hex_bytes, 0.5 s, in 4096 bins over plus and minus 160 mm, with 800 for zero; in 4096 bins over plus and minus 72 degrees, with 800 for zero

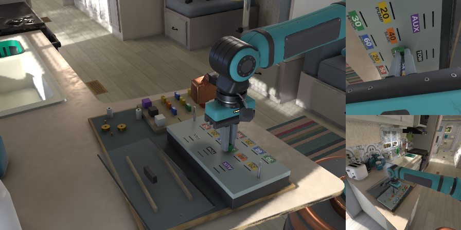R 121 532 742, -1 100 0, -88 -1 -47, 7. Camera 608, -1 51 86, 100 3 0

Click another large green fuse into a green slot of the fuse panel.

7FA808795800800800FF6
